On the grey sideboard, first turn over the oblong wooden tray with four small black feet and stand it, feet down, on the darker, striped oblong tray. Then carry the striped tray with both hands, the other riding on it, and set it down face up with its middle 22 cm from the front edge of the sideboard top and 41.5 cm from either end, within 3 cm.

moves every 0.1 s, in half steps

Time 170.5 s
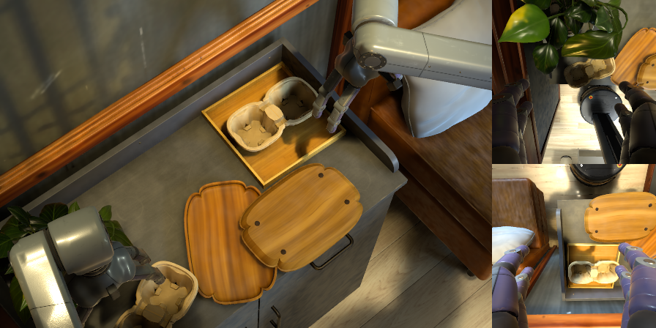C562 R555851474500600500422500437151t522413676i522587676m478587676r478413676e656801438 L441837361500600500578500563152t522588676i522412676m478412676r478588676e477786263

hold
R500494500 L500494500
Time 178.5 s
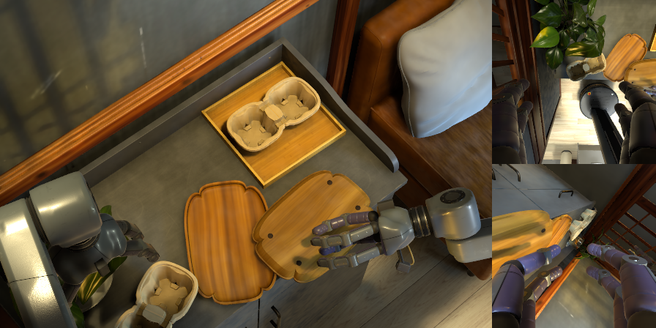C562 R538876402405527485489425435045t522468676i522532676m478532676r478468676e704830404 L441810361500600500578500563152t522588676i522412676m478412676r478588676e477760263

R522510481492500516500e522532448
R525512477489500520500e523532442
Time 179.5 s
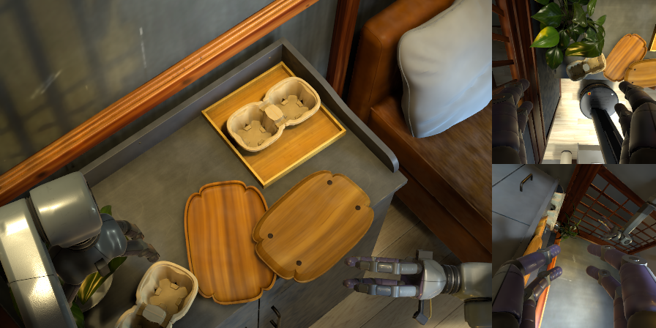C562 R555886391403475499523413457045t522468676i522532676m478532676r478468676e709850362 L441810361500600500578500563152t522588676i522412676m478412676r478588676e477760263

R520530495483522525500
R514532502484524523500
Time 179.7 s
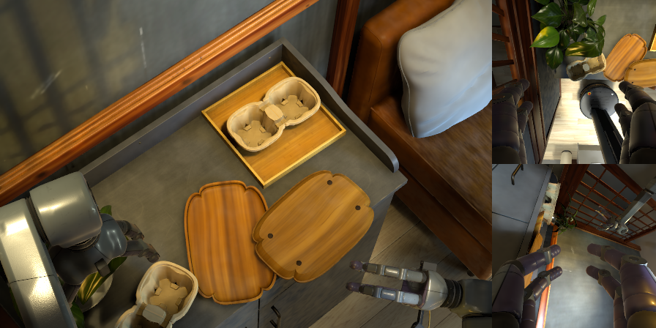C562 R558889390406467509528412461045t522468676i522532676m478532676r478468676e705854355 L441810361500600500578500563152t522588676i522412676m478412676r478588676e477760263

R511532505486526521500
R506532510487528519500
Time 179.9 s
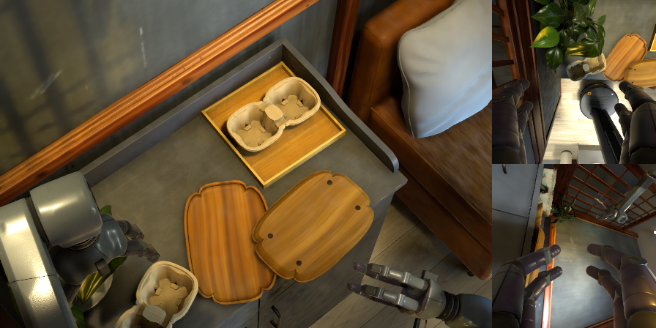C562 R559893391411460520531413463045t522468676i522532676m478532676r478468676e701857348 L441810361500600500578500563152t522588676i522412676m478412676r478588676e477760263

R502532515485528519500
R498532522485528519500
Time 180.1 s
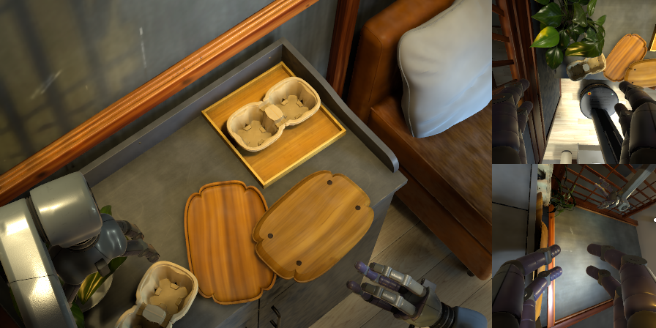C562 R560896393417455531534413464045t522468676i522532676m478532676r478468676e695860342 L441810361500600500578500563152t522588676i522412676m478412676r478588676e477760263

R495534528485530519500
R492532531485528517500
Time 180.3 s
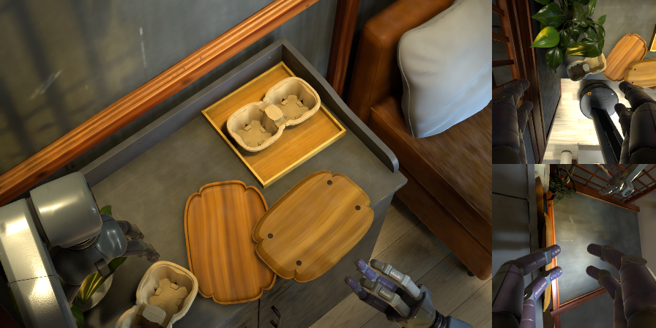C562 R560900397424451543536414465045t522468676i522532676m478532676r478468676e687864337 L441810361500600500578500563152t522588676i522412676m478412676r478588676e477760263

R487530534486526515500
R485528533486524513500
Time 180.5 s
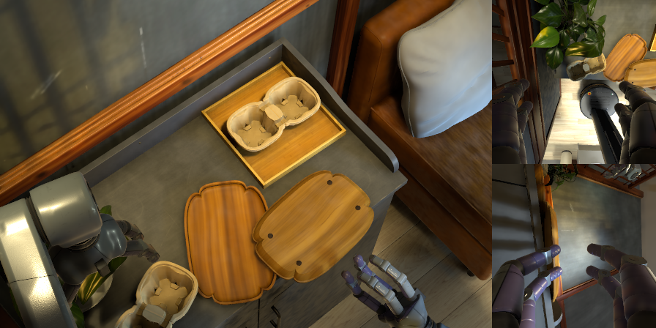C562 R559903401432449553538414466045t522468676i522532676m478532676r478468676e679866334 L441810361500600500578500563152t522588676i522412676m478412676r478588676e477760263

R486524529487520511500
R490516522490514508500
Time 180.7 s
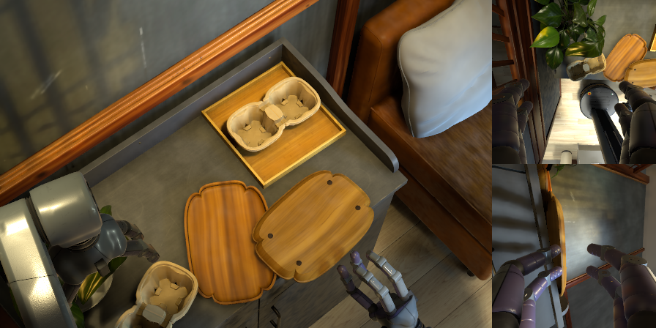C562 R557906404439449560539414467045t522468676i522532676m478532676r478468676e672868333 L441810361500600500578500563152t522588676i522412676m478412676r478588676e477760263

R495506511
hold
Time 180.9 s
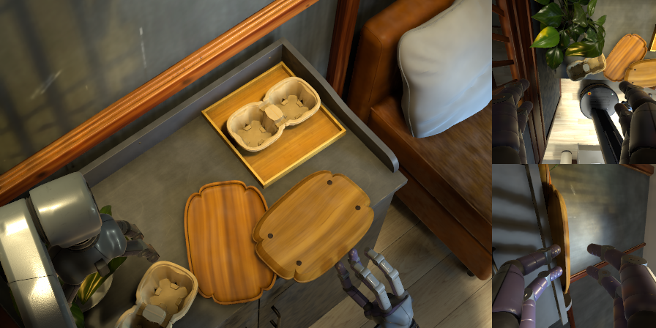C562 R557907406441449563540414467045t522468676i522532676m478532676r478468676e669868333 L441810361500600500578500563152t522588676i522412676m478412676r478588676e477760263

hold
hold
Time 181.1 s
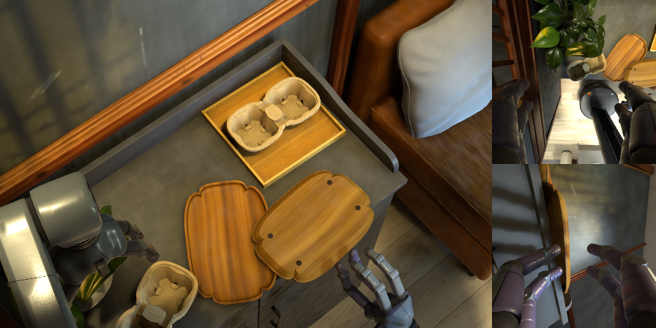C562 R557907406441449563540414467045t522468676i522532676m478532676r478468676e669868332 L441810361500600500578500563152t522588676i522412676m478412676r478588676e477760263

R491496510t500504500i500495500m500495500r500505500 Lt500492500i500509500m500509500r500491500
R480492520 Lt500488500i500512500m500512500r500488500
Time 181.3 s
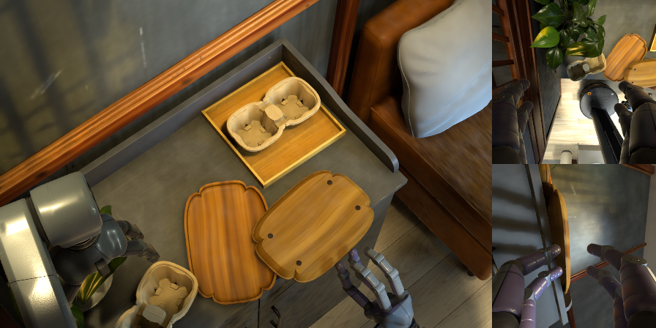C562 R556907407441449563539414468043t522469676i522532676m478531676r478469676e669868333 L441810361500600500578500563151t522585676i522415676m478415676r478585676e477760263

R477490525t500504500i500495500m500495500r500505500 Lt500489500i500511500m500511500r500489500
R479492524t500504500i500495500m500495500r500505500 Lt500492500i500511500m500511500r500489500
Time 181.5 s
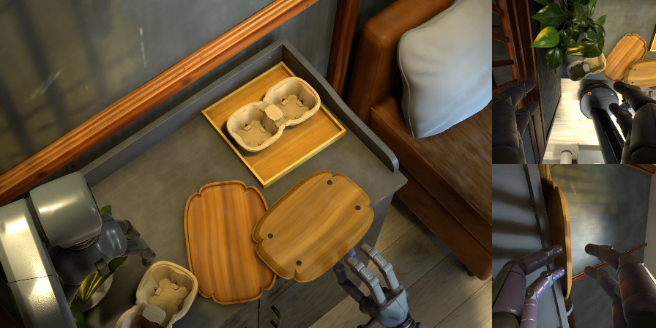C562 R554905409441449563540414467036t522472676i522528676m478527676r478473676e667869334 L441810361500600500578500563133t522576676i522424676m478424676r478576676e477760263

R488494513t500504500i500495500m500495500r500505500 Lt500495500i500511500m500511500r500489500
Rt500504500i500495500m500495500r500505500 Lt500495500i500511500m500511500r500489500
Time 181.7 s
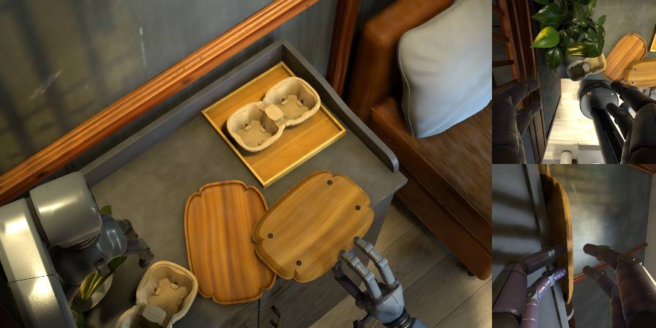C562 R552905411441449563540414467031t522475676i522525676m478524676r478476676e666869335 L441810361500600500578500563122t522572676i522431676m478431676r478569676e477760263

Rt500504500i500495500m500495500r500505500 Lt500494500i500511500m500511500r500489500
Rt500504500i500495500m500495500r500505500 Lt500493500i500511500m500511500r500489500
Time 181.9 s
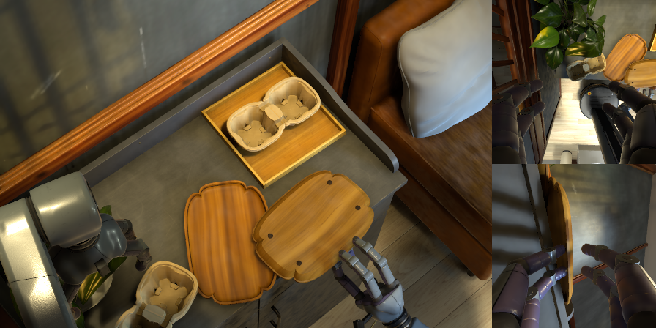C562 R552905411441449563540414468025t522477676i522522676m478521676r478479676e666869335 L441810361500600500578500563112t522568676i522438676m478438676r478562676e477760263

Rt500504500i500495500m500495500r500505500 Lt500492500i500510500m500510500r500490500
Rt500504501i500495500m500495500r500505500 Lt500491500i500504500m500504500r500496500
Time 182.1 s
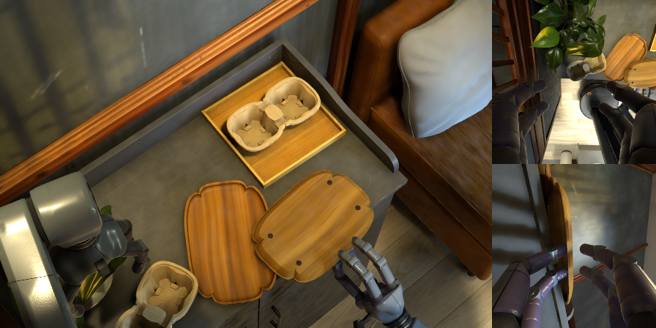C562 R552905411441449563539414468019t522480676i522519676m478518676r478482676e666869335 L441810361500600500578500563100t522563676i522444676m478444676r478556676e477760263

Rt500504501i500495500m500495500r500505500 Lt500491500i500503500m500503500r500497500
Rt500505500i500495500m500494500r500501500 Lt500499500i500501500m500501500r500499500
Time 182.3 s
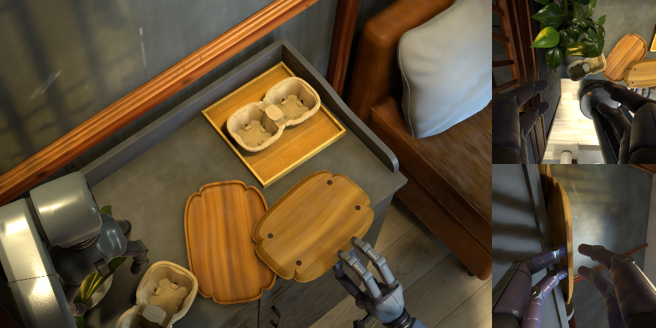C562 R552905411441449563539414468014t522483676i522516676m478515676r478483677e666869335 L441810361500600500578500563092t522557676i522446676m478446676r478554676e477760263

Rt500506500i500495500m500494500 Lt500497500i500513499m500513499r500487499
R500496500501500498500t500501500i500494500m500494500 Lt500499500i500501500m500501500r500499500
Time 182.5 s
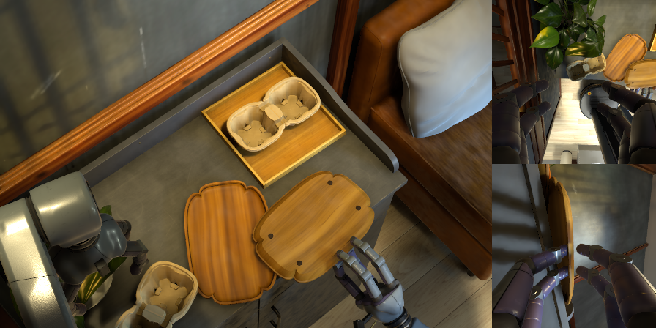C562 R552905411441449563539414468008t522485676i522513676m478512676r478484676e666869335 L441810361500600500578500563089t522557676i522449676m478449676r478551676e477760263

R500486500503500490500i500494500m500494500 Lt500496500
R499474502505500483500i500494500 Lt500497500i500495500m500495500r500505500
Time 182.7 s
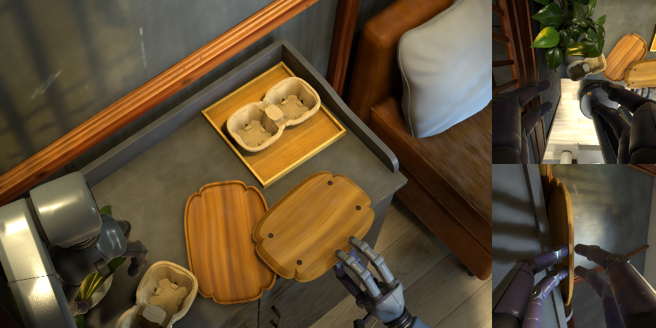C562 R552904411439451562537413467005t522485677i522509676m478508676r478483676e668869334 L441810361500600500578500563086t522555676i522450676m478450676r478550676e477760263

R498464506509500475500t500508497i500493496m500493496r500510496
R494458507510500470500m500494496r500511496
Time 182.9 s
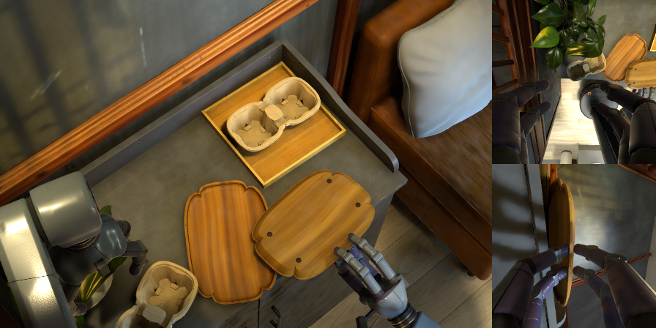C562 R551900412435455561528411464002t522486676i522508676m478505676r478483676e673867332 L441810361500600500578500563086t522553676i522448676m478448676r478552676e477760263

R489454512512498468500t500508497i500493496m500494497r500512496
R485452517515494467500t500507498i500490496m500492497
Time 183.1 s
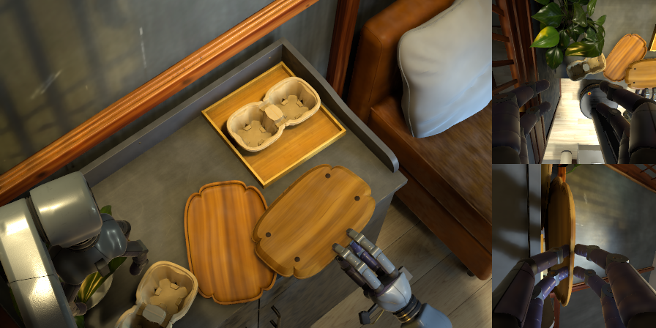C562 R550895413429461559518410461001t522488675i522509675m478506675r478485676e677866329 L441810361500600500578500563086t522553676i522448676m478448676r478552676e477760263

R480454522517492467500i500489495m500490496r500512496
R475458523516490469500t500508497i500487494m500489494
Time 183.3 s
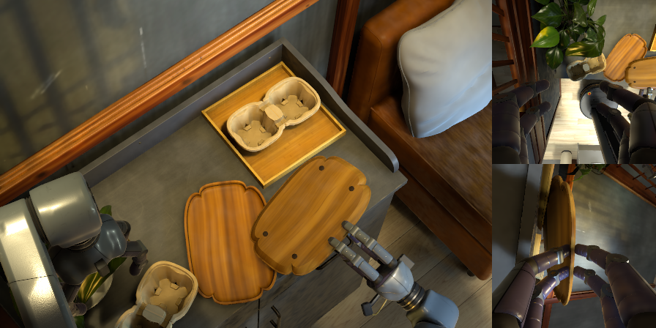C562 R547890415423467554507411455001t522489676i522509676m478505675r478485676e681864329 L441810361500600500578500563086t522553676i522448676m478448676r478552676e477760263

R473458526520488470500i500486494m500488494r500514495
R470460527522488473500t500509496i500485493m500487494r500515494
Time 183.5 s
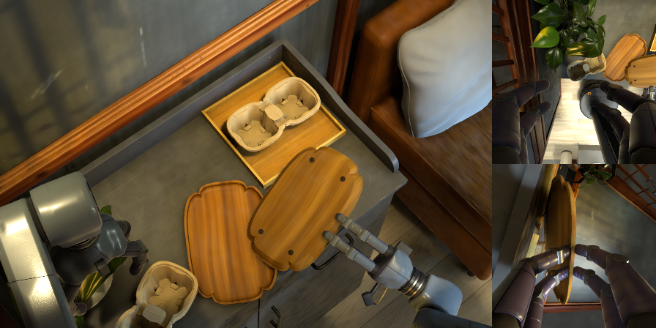C562 R544886417417472548499414449001t522489676i522509676m478505675r478485676e684864332 L441810361500600500578500563086t522553676i522448676m478448676r478552676e477760263

R468462529521486475500t500510496i500483492m500487494r500517493
R466462528523484475500t500510495i500482491m500487493r500519492
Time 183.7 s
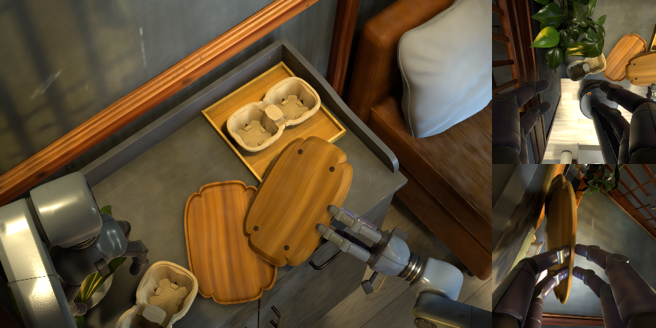C562 R540882420412477542494418443000t522489675i522509676m478504675r478484676e685864338 L441810361500600500578500563086t522553676i522448676m478448676r478552676e477760263

R466464526526482478500t500511495i500481490m500486492r500520491
R465470524526482480500t500512495i500480490m500485492r500521491
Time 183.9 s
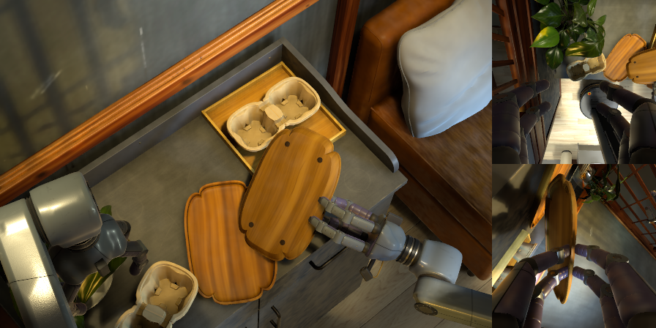C562 R536878423408481534491425435000t522490675i522509675m478504674r478485676e687865348 L441810361500600500578500563086t522553676i522448676m478448676r478552676e477760263

R465472522526482480500i500479490m500484492r500522490
R466474520528480480500t500513494i500478489m500483491r500524489
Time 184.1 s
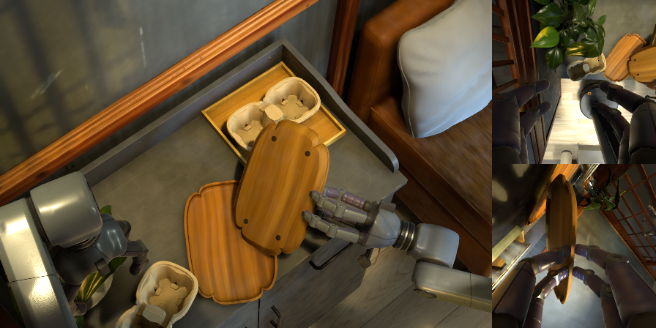C562 R532876425404486526490432427000t522490675i522509675m478504674r478485676e688864358 L441810361500600500578500563086t522553676i522448676m478448676r478552676e477760263

R466476518527480482500t500514493i500477488m500482490r500525488
R467478516527480482500t500515493i500476488m500481490r500526488
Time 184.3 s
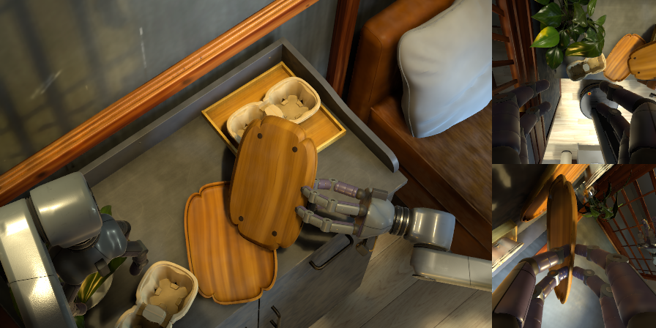C562 R528873427402490517492441420000t522490675i522509675m478504674r478485676e689861371 L441810361500600500578500563086t522553676i522448676m478448676r478552676e477760263

R467482514529478483500t500515492i500475486m500480488r500527487
R470484513529478485500t500516492i500473486m500479488r500528486
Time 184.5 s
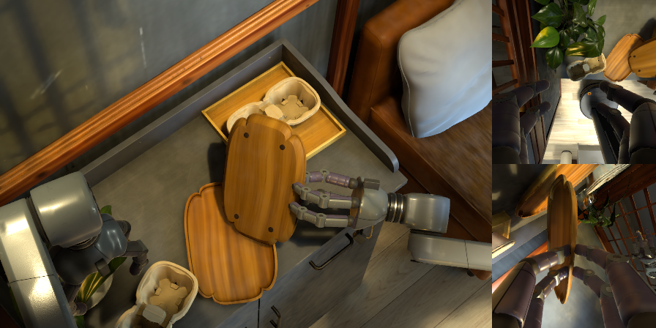C562 R524871428400495509495450413000t522490675i522509675m478504674r478485676e689857383 L441810361500600500578500563086t522553676i522448676m478448676r478552676e477760263

R471488509528478487500
R472490505528478487500t500517491i500471484m500477487r500530484
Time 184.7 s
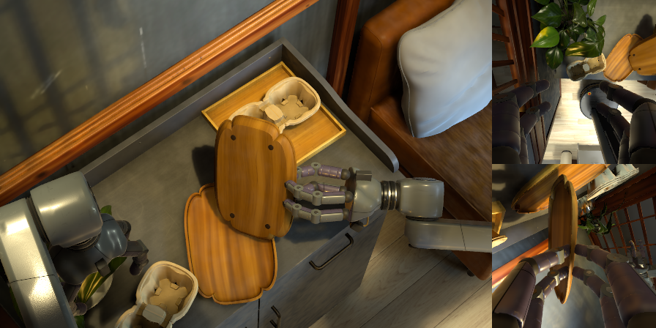C562 R521869428400499500500459409000t522490675i522509675m478503674r478485676e687851395 L441810361500600500578500563086t522553676i522448676m478448676r478552676e477760263

R476492504531478485500t500518491r500531484
R479494503531478485500t500519490i500469483m500476486r500532483
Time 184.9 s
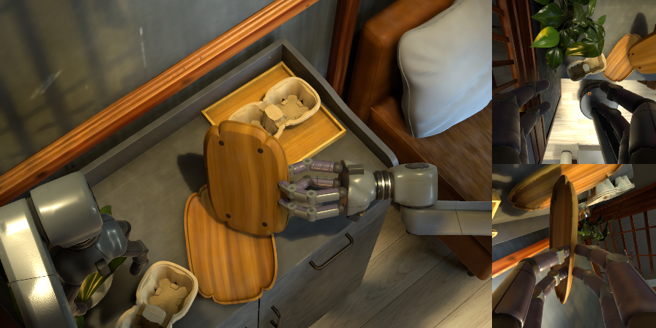C562 R518868428400505492506470405000t522490675i522509675m478503674r478485676e685845404 L441810361500600500578500563086t522553676i522448676m478448676r478552676e477760263

R480498499530478487500t500520490i500468482m500475485r500533482e476438574
R483502495530478489500t500521489i500467481m500474484r500534481e475442564
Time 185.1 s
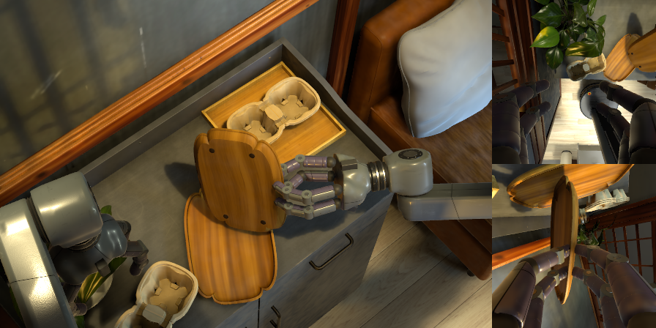C562 R516867428402510485513480403000t522490675i522509675m478503674r478485676e682838412 L441810361500600500578500563086t522553676i522448676m478448676r478552676e477760263

R487506493532478490500m500473484r500535481
R490510491532480490500t500522488m500472483r500536480
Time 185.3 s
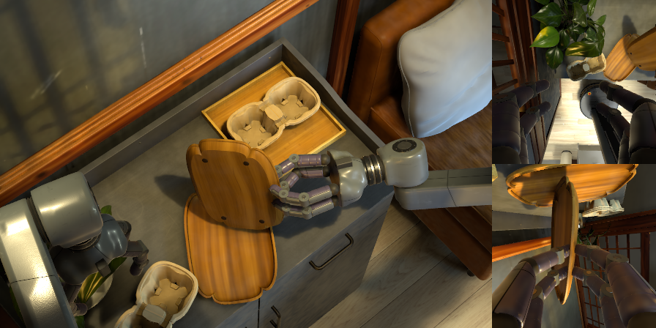C562 R514867426404515478521490403000t522490675i522509675m478503673r478485676e680833418 L441810361500600500578500563086t522553676i522448676m478448676r478552676e477760263

R492514490532480490500t500523487i500466480r500537479
R493518486534480490500t500524487i500465479m500471482r500538478
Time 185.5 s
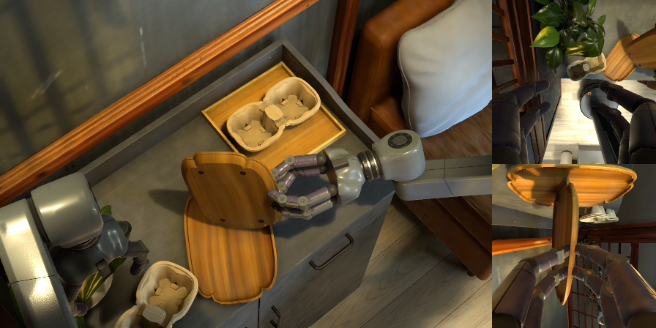C562 R513867424406520472528500404000t522490675i522509675m478503673r478485676e677829422 L441810361500600500578500563086t522553676i522448676m478448676r478552676e477760263

R496522482534480490500
R500526484534480490500t500524486i500463477
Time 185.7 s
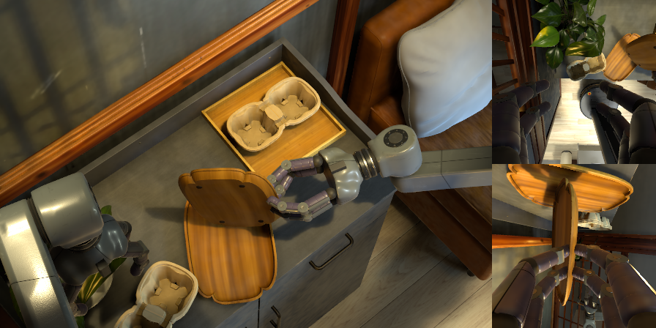C562 R513867422409525468536512407000t522490675i522509675m478503673r478486675e675825424 L441810361500600500578500563086t522553676i522448676m478448676r478552676e477760263

R504530486534480490500
R504532486533480492500
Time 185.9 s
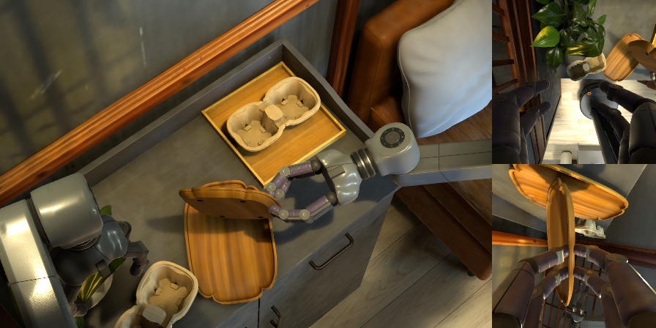C562 R514870420412531464543522413000t522489675i522507675m478505674r478487675e674823426 L441810361500600500578500563086t522553676i522448676m478448676r478552676e477760263

R504528486533482494500i500466478r500535479
R505528489533482494500 L503500503
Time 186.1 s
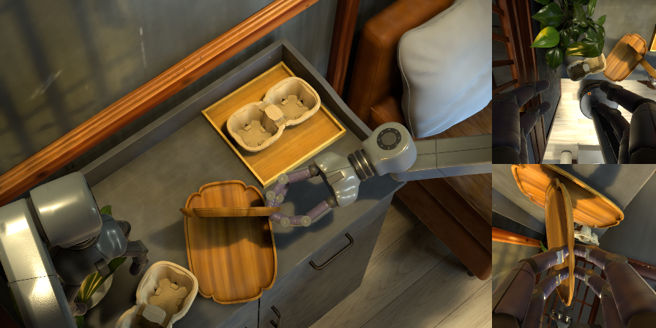C562 R514872418415537463549533420000t522489675i522507675m478505674r478488675e672821428 L441810361500600500578500563086t522553676i522448676m478448676r478552676e477760263

R506528491531482494500 L512504516501504498500
R507528498530482495500 L524508535501508496500
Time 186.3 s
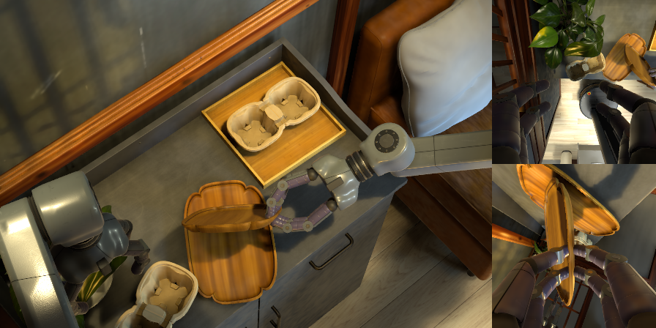C562 R515875417418543462555542428000t522489675i522506675m478506674r478488675e671819429 L442811362501600500579499562086t522553676i522448676m478448676r478552676e477760264

R506528500532482498500 L534512550503510495500
R506530502532482498500 L543518559504512493500
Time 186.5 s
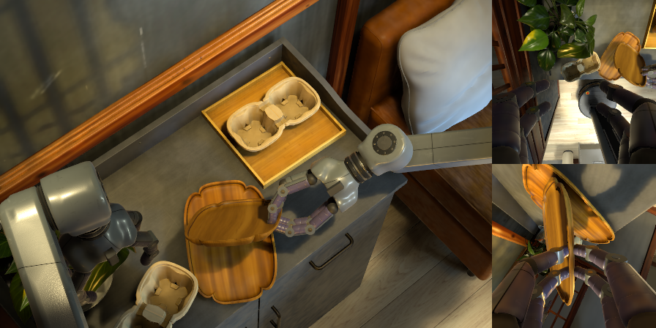C562 R515878417420547462560551438000t522489675i522506675m478506674r478488675e670818430 L446812368503600501581497559086t522553676i522448676m478448676r478552676e477760267

R505528505532484498500 L549524567504516491500
R502526507532484498500 L549528573504518491500e498496555
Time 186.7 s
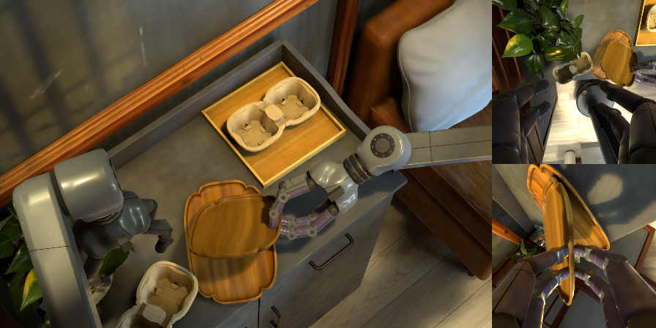C562 R516881417423552464563558449000t522489675i522506675m478506675r478488675e668817430 L451814375506600502584494554086t522553676i522448676m478448676r478552676e476760273

R502526507532486498500 L548534577504520491500
R504526507533486498500t500526486i500467479m500467480r500534480 L550538577505520489500
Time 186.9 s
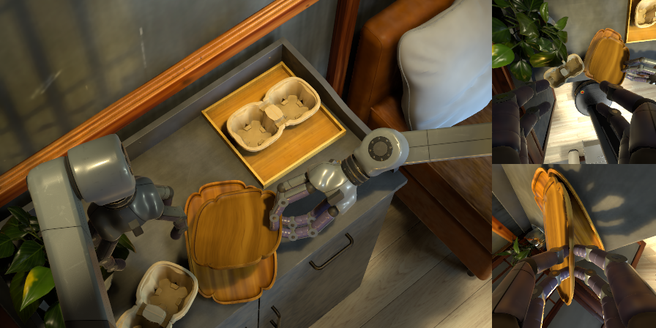C562 R516884418425557466566564461000t522489675i522507675m478506675r478488675e667815431 L457818384510599502588490547086t522553676i522448676m478448676r478552676e476759279

R504526509533488498500 L549542575507520489500
R502524509533488498500 L543546571507520489500
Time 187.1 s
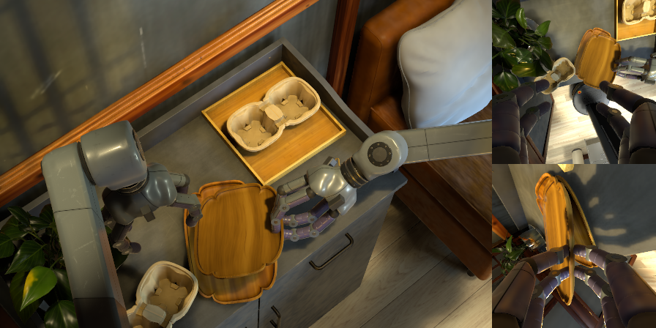C562 R517888419427561471568568473000t522489675i522507675m478506675r478488675e666813432 L463822392514599503591486540086t522553676i522448676m478448676r478552676e476761286

R502524507533490498500e487474511 L539554570507522487500
R503522505533492500500e487472511 L536560569507522487500
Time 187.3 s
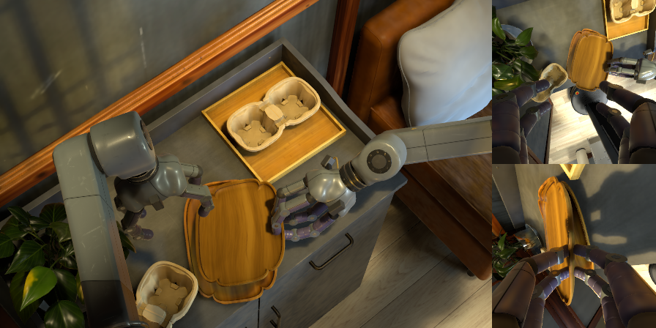C562 R517890420428565476569571486000t522489675i522507675m478506675r478488675e665811433 L467828400519598504593480532086t522553676i522448676m478448676r478552676e477764294

R505520505531492500500e489474510 L529562561507520489500
R507516504529492501500e492476508 L525560554506518491500
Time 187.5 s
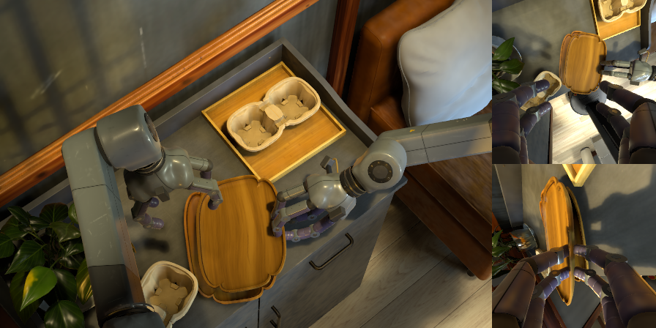C562 R518893421428567482569573497000t522489675i522507675m478506675r478488675e663808434 L471835407524597504594476524086t522553676i522448676m478448676r478552676e477768301

R507510504524494502500 L519552544506514493500
R506506502518496501500m500466479 L514544533505512495500
